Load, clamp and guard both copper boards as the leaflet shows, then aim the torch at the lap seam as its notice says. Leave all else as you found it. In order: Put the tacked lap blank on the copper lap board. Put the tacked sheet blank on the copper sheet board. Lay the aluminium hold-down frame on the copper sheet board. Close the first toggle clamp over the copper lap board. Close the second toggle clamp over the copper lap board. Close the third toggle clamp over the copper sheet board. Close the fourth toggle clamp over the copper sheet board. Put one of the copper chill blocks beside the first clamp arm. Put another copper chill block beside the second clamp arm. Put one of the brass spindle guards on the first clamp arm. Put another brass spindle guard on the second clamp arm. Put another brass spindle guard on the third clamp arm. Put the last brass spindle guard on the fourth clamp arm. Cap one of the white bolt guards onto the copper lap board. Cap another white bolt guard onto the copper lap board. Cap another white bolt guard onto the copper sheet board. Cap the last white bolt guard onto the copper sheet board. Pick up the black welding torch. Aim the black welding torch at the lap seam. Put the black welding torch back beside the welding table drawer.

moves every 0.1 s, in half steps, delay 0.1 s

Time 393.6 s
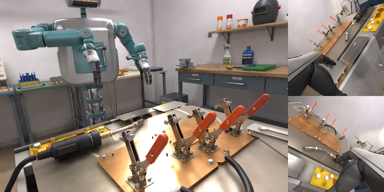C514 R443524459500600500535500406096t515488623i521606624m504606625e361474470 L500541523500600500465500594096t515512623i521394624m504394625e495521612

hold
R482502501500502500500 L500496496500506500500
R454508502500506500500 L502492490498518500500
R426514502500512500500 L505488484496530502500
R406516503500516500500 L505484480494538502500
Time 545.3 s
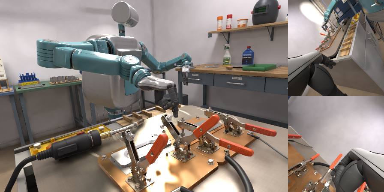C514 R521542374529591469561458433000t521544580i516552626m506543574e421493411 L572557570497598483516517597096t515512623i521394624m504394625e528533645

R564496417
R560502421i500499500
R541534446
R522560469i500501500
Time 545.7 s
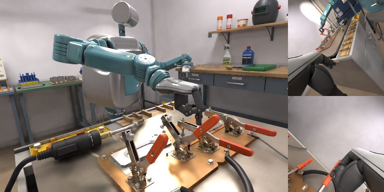C514 R534542357528591469561458433000t521544580i518545624m506543574e438491408 L572557570497598483516517597096t515512623i521394624m504394625e528533645

R509564486i499504501
R502552496
R500534500i500502501
R500524500i500501501
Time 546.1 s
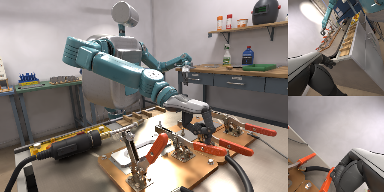C514 R537554353528591469561458433000t521544580i517547624m506543574e445495408 L572557570497598483516517597096t515512623i521394624m504394625e528533645

R500524500i500502501
R502522500
R502514498i500501500
R498510500i500499500
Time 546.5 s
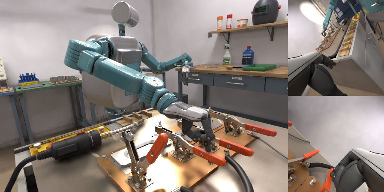C514 R537559353529591469561458433000t521544580i517549625m506543574e446497408 L572558570497598483516517597096t515512623i521394624m504394625e528533645

R498512500
Ri499500500
Ri500498499
hold
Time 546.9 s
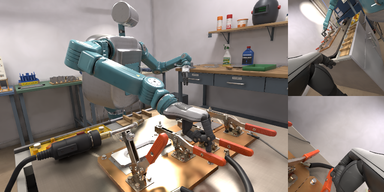C514 R537559353529590469561457433000t521544580i517550625m506543574e446497408 L572557571497598483516518597096t515512623i521394624m504394625e528533645

R498506498500498502500
R492476502500488502500i501495499
R484440507502480502500
R473408515500484500500i500498500
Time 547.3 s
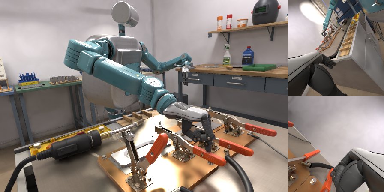C514 R537557353530591469564458436000t521544580i517548624m506543574e444496408 L572558570497598483516517597096t515512623i521394624m504394625e528533645

R459402518500490500500i500502501
R441416509
R426438492
R413468470
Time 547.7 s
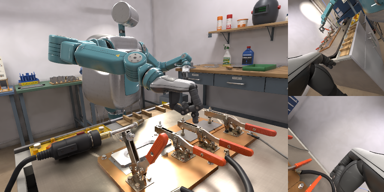C514 R528538356532591472569458441000t521544580i518547624m506543574e429491409 L572557570497598483516518597096t515512623i521394624m504394625e528533645

R404492451
R403504441
R405508443e457518520
R420526458e467520516
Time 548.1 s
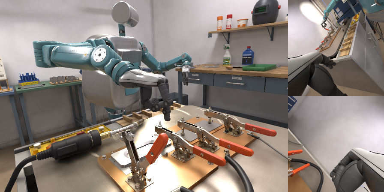C514 R508534347532591472569458441000t521544580i518548625m506543574e415494413 L572557570497598483516518597096t515512623i521394624m504394625e528533645

R437544481
R445542519
R447526552
R453510562
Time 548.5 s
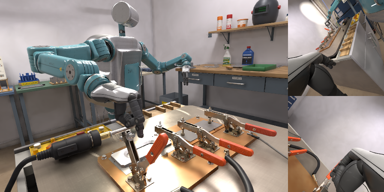C514 R493541344532591473569458441000t521544580i518548625m506543574e407498417 L572557570497598483516517597096t515512623i521394624m504394625e528533645

R464506550i500498499e452528538
R496502506
R530500461i500497499
R553498432
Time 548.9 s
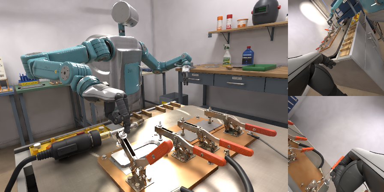C514 R487542352532590472569457441000t521544580i517548624m506543574e398502423 L572557570497598483516518597096t515512623i521394624m504394625e528533644

R562496423
R558496425i500501500
R549498430i500501500
R541510442e587490476
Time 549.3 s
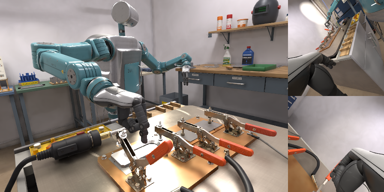C514 R499542337532591473569458441000t521544580i517547624m506543574e416494413 L572557570497598483516517597096t515512623i521394624m504394625e528533644

R530542461i500499500
R515568479
R507562488i500501501
R500548496i499503501
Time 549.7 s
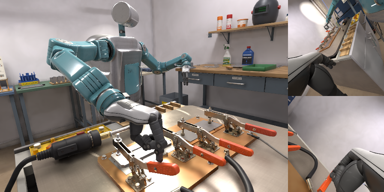C514 R505549328532591473569458441000t521544580i518546624m506543574e431495409 L572557570497598483516517597096t515512623i521394624m504394625e528533645

R500530500
R500522502i499503501
R500522500
R500522498
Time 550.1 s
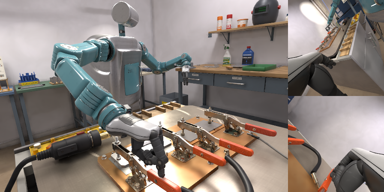C514 R505556328532591472569458441000t521544580i517548624m506543574e433499409 L572557571497598483516518597096t515512623i521394624m504394625e528533645

R500514500
R500510502i500499500
R502510500
hold
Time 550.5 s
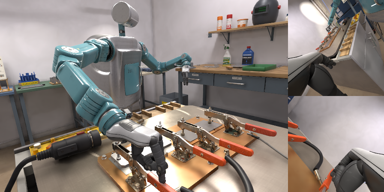C514 R505559328532590472568457441000t521544580i517550625m506543574e433501409 L572557571497598483516518597096t515512623i521394624m504394625e528533645

hold
R492490510i500498499
R483472519
R479458523
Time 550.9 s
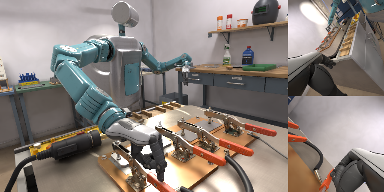C514 R504558329532591472569458441000t521544580i517549625m506543574e432500409 L572558570497598483516517597096t515512623i521394624m504394625e528533645

R481462521
R489478512i500501501
hold
hold
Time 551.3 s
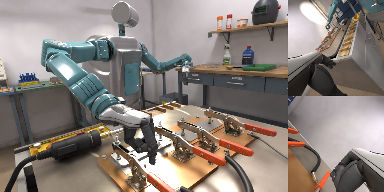C514 R501551332532591472569458441000t521544580i517548625m506543574e424495410 L572557570497598483516517597096t515512623i521394624m504394625e528533645

hold
hold
R500492500e498496502 L500492500e498490502
R500476502e496486502 L500478500e498476502
R498462502500500498500e496472504 L498462502500500498500e496464500
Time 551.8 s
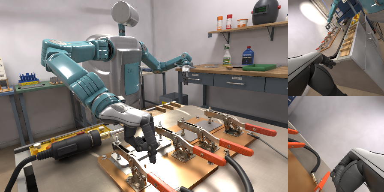C514 R501550332532591472569458441000t521544580i517548625m506543574e424494410 L572557570497598483516518597096t515512623i521394624m504394625e528533645

R498450500e496466504 L498452500e496456500
R500444500e494464504 L500444500e500450500
R500452500e496466504 L500450500e500454498
R502454500e498466504 L500456500e498458498
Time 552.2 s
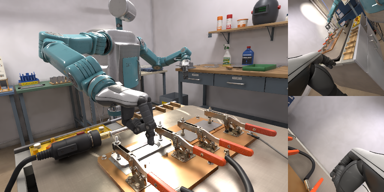C514 R501538332533590472568457441000t521544580i517548625m506543574e422488411 L572545571498598483516517597096t515512623i521394624m504394625e528523645

R500462502e500468504 L500462500e496462496
R500460500e500468504 L500460500e496460496
R500458500e500470504 L500458500e496458498
R502460500e502470504 L500460500e498458498
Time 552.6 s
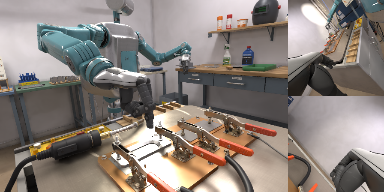C514 R500531333533590473568457441000t521544580i517548625m506543574e422481412 L572537570498598483516517597096t515512623i521394624m504394625e528514644

R500464498e502472504 L500464500e496460496
R500460500e502474504 L500460500e496460496
R500464500e502476504 L500462498e496458496
R500474500e506482504 L502474500e496462496
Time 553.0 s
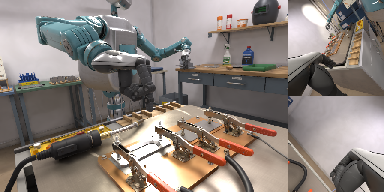C514 R501521333533590473568457441000t521544580i517548625m506543574e422474413 L572527570498598483516517597096t515512623i521394624m504394625e527505643

R502490500500500502500e506498504 L502488500
L500498500500500502500
hold
hold
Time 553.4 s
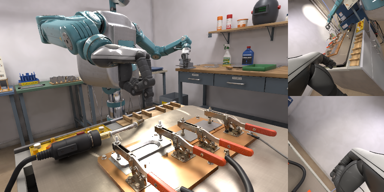C514 R501519333532591473569458441000t521544580i517548625m506543574e423473413 L572526570497598483516518597096t515512623i521394624m504394625e526501642

hold
hold
Rt500500504i499504501m500500502
Rt499497520i499521504m499501515
Rt497478539i500541503m498518538
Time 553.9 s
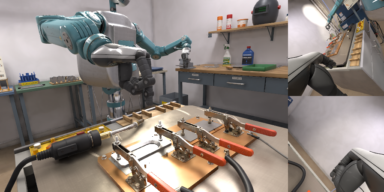C514 R501519333532591473569458441000t521544581i517549625m506543575e423473413 L572525570497598483516518597096t515512623i521394624m504394625e527501642

Rt495455538i504548499m498549546
Rt496451522i501534496m499558532
Rt498466504i504518496m500536512
Rt499484498m500519500
